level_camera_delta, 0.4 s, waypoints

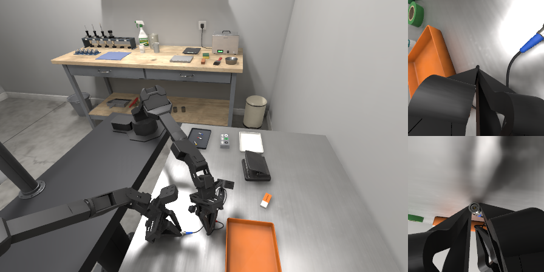R -84 610 277, 70 70 -16, -7 29 95, 13. L 12 598 277, 17 77 -62, -49 61 62, 1. Camera 1478, -1 63 78, 100 1 0

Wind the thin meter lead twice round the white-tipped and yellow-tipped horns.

R500500500500500500490 L500500500500500500499
